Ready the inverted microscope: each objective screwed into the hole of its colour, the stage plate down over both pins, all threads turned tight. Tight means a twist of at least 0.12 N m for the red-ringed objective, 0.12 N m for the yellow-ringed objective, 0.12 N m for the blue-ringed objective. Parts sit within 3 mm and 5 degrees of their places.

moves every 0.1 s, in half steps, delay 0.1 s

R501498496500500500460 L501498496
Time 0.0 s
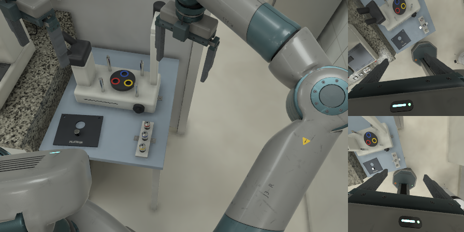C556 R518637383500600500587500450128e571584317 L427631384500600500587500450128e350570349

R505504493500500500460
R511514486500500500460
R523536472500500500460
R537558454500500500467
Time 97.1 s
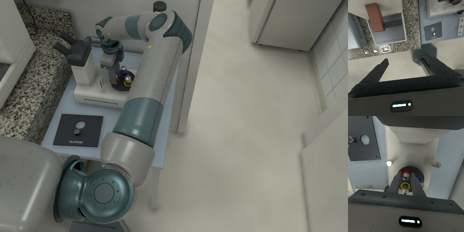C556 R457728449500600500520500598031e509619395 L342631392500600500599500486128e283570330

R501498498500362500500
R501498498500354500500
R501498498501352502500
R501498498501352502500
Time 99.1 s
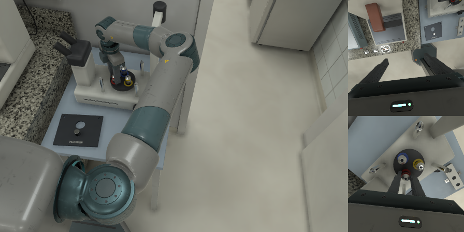C556 R456728449500600500557500418031e517635395 L342631392500600500599500486128e283570330

R501498498500350500500
R501498498500350500500
R501498498500358500500
R501498498500398500500
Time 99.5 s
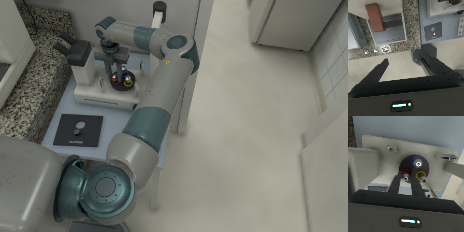C556 R456728449500600500600500498031e518636394 L342631392500600500599500486128e283570330

hold
R501498498500478500500
hold
hold
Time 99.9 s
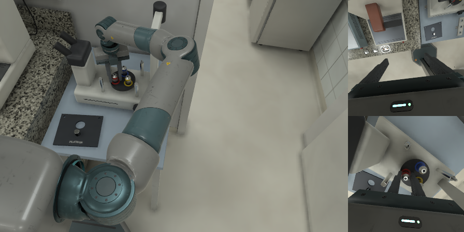C556 R456728449500600500595500532031e518638394 L342631392500600500599500486128e283570330

hold
hold
R501498498502548499469
R501498498502594499500e494492502
R501498498500632500500
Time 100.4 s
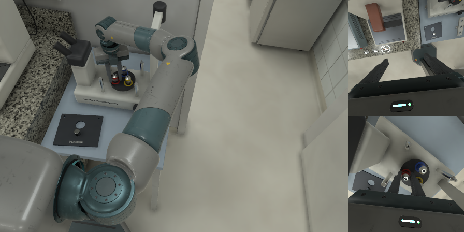C556 R456728449500600500595500532031e518638394 L342631392500600500599500486128e283570330

R504498499500644500500
R504498499500648500500
R504498499500648500500e492488502
R504498499500648500500
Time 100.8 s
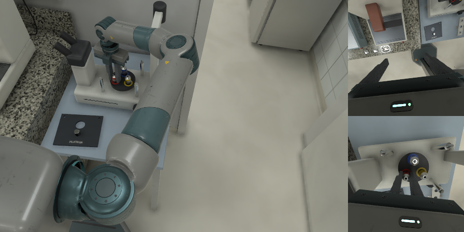C556 R456728449500600500589500455024e518636395 L342631391500600500599500486128e283570330

R504498499500648500500
R503498497500648500500
R503498497500650500500
R503498497500650500500e490486503
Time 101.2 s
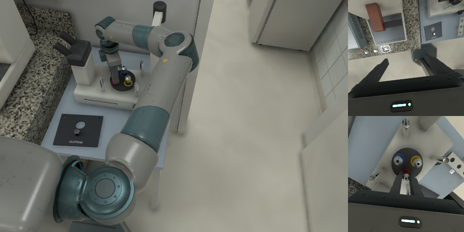C556 R456728449500600500527500404024e517634395 L342631392500600500599500486128e283570330

R503498497500650500500
R503498497500648500500
R503498497500648500500
R503498497500648500500e486484504
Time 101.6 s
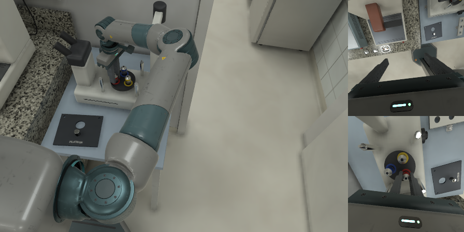C556 R456728449500600500456500410024e516631395 L342631392500600500599500486128e283570330

R503498497500650500500
R503498497500650500500
R503498497500650500500
R503498497500648500500e484480502
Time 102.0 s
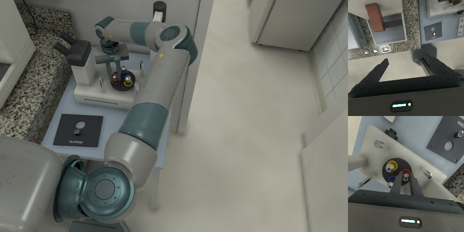C556 R456728449500600500402500483024e514628395 L342631392500600500599500486128e283570330

R503498497500648500500
R503498497500648500500
R503498497500648500500
R503498497500648500500
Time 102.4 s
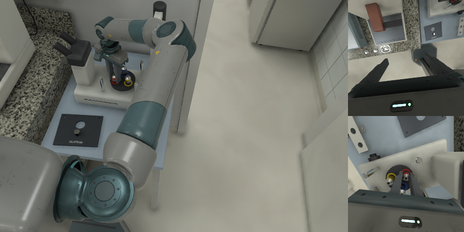C556 R456728449500600500415500552024e512625395 L342631392500600500599500486128e283570330

R503498497500648500500
R503498497500650500500e474472503
R503498497500634500510
R503498497500558500507
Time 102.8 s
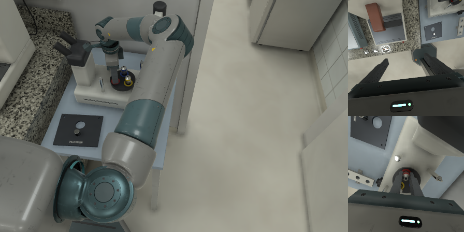C556 R456728449500600500481500598024e510621395 L342631392500600500599500486128e283570330

R503498497500466500500
R499498498500394500500
R499498498500362500500
R501498498500354500500
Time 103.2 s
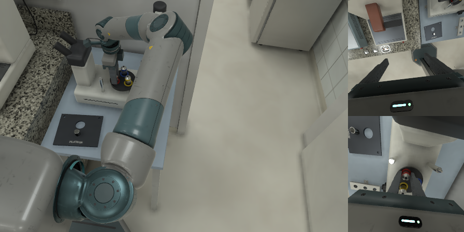C556 R456728449500600500498500600031e509620395 L342631392500600500599500486128e283570330

R501498498501352502500
R501498498501352502500
R501498498501352502500
R501498498502352499500e508520500
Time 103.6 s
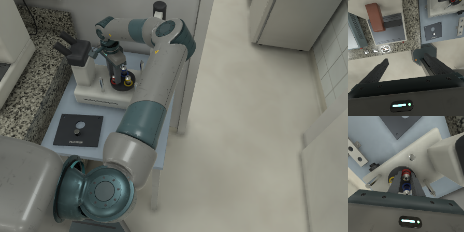C556 R456728449500600500433500574031e513625395 L342631392500600500599500486128e283570330

R501500498502352499500
R501498498502350499500
R501498498500350500500
R501498498500352500500
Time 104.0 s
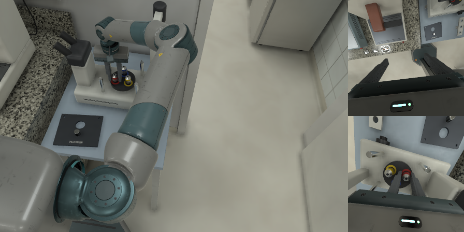C556 R456728449500600500400500490031e514628395 L342631392500600500599500486128e283570330

R501498498500352500500
R502498499500352500500e501518502
R501498498500352500500
R501498498500352500500
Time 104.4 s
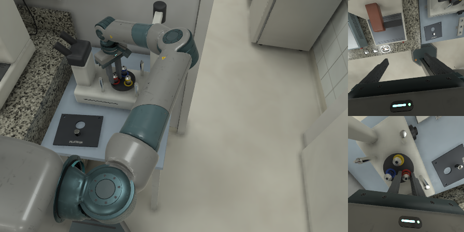C556 R456728449500600500440500420031e516632395 L342631392500600500599500486128e283570330

R501498498500352500500
R503498497500350500500
R501498498500350500500e499514502
R501500498500352500500
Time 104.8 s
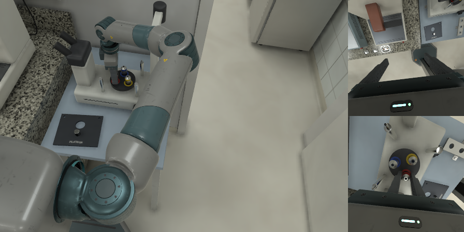C556 R456728449500600500519500402031e517634395 L342631392500600500599500486128e283570330

R501498498500352500500
R501498498500352500500
R501498498500352500500
R501498498500352500500e500510500
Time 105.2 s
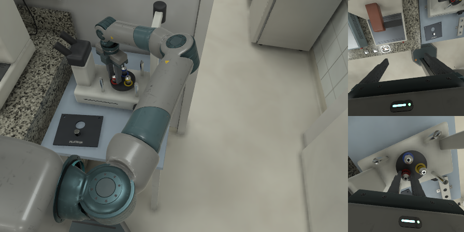C556 R456728449500600500585500448031e518636394 L342631392500600500599500486128e283570330

R501498498500366500469
R503498497500442500500
R503500497500532500500
R503500497500606500500
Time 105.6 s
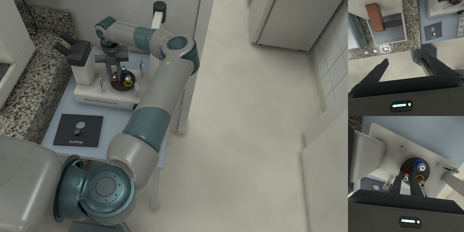C556 R456728449500600500598500517024e518637394 L342631392500600500599500486128e283570330

R503500497500638500500e492488502
R503500497500648500500
R503500497500650500500
R503500497500650500500
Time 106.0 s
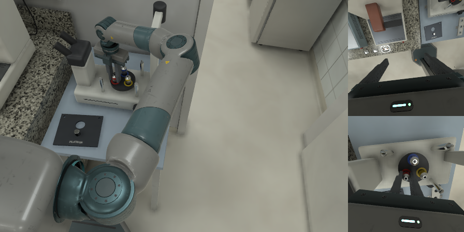C556 R456728449500600500589500455024e518636394 L342631392500600500599500486128e283570330

R503500497500650500500
R503500497500650500500
R503500497500650500500e490488503
R503500497500650500500
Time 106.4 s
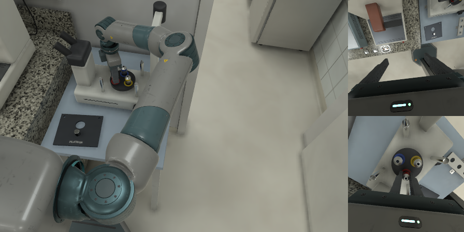C556 R456728449500600500527500404024e517634395 L342631392500600500599500486128e283570330

R503500497500650500500
R503500497500650500500
R503500497500650500500e488488503
R503500497500650500500
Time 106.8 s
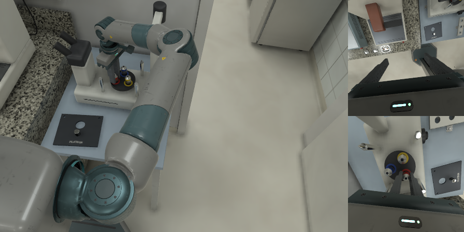C556 R456728449500600500447500415024e516632395 L342631392500600500599500486128e283570330

R503500497500650500500
R503500497500650500500e488482501
R503500497501650502500
R503500497501650502500
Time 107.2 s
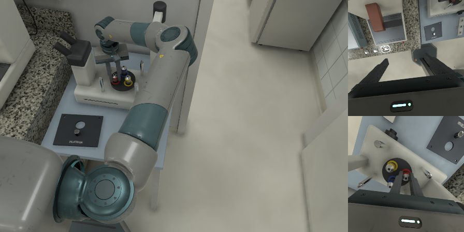C556 R456728449500600500404500472024e515629395 L342631392500600500599500486128e283570330

R503500497500650500500
R503500497500650500500
R503500497500648500500e480478503
R503500497500648500500
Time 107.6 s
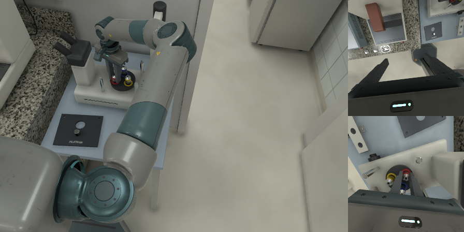C556 R456728449500600500415500552024e513626395 L342631392500600500599500486128e283570330

R503500497500648500500
R503498497500650500500
R503498497500642500500
R503498497500604500500
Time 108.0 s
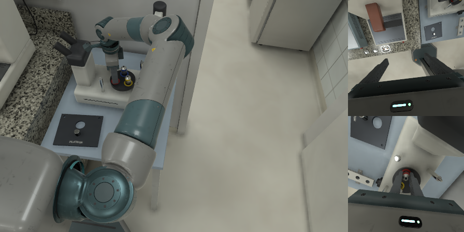C556 R456728449500600500491500600024e510621395 L342631392500600500599500486128e283570330

hold
R503498497500522500500
hold
hold
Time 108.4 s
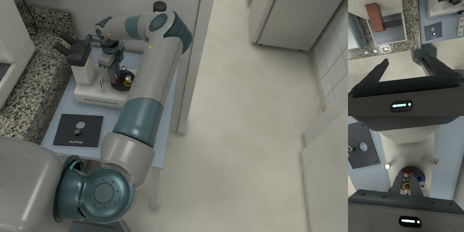C556 R456728449500600500536500593024e509619395 L342631392500600500599500486128e283570330

hold
R503498497500454500510
R503498497500408500507
R501498498500370500500
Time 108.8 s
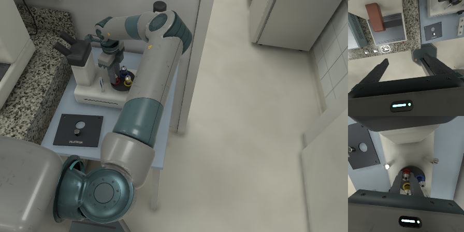C556 R456728449500600500536500593025e509619395 L342631392500600500599500486128e283570330

R501500498500356500500e515528500
R500498500502354499500
R499500498500354500500
R499498498500354500500
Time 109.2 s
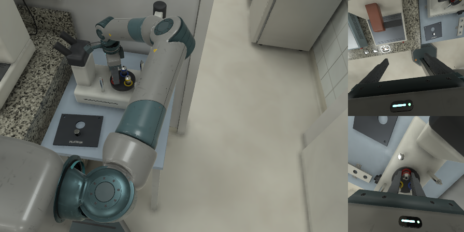C556 R457728449500600500460500592031e512623395 L342631392500600500599500486128e283570330

R501498498500354500500
R501498498501352502500
R503498497501352502500e512524499
R501498498501352502500
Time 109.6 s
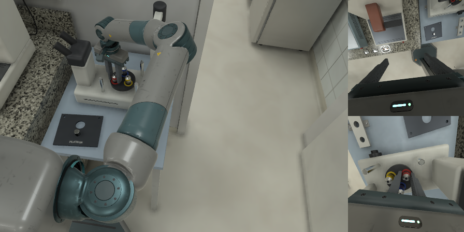C556 R456728449500600500406500533031e514627395 L342631392500600500599500486128e283570330

R501498498500354500500
R501498498500354500500
R501498498500354500500e501516502
R503500497500352500500
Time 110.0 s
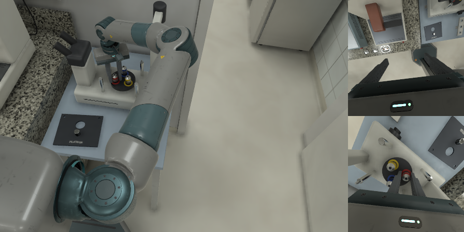C556 R456728449500600500412500453031e515631395 L342631392500600500599500486128e283570330

R501500498501352502500
R501498498501354502500
R501498498500354500500
R501498498500354500500
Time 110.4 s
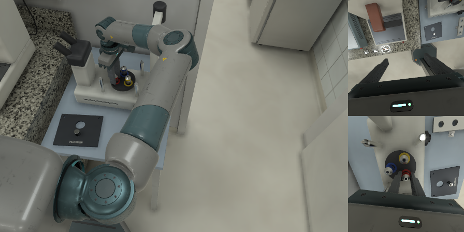C556 R456728449500600500465500406031e517633395 L342631392500600500599500486128e283570330

R501498498500352500500e500510500
R501498498500352500500
R502496499502352499500
R501498498500354500500
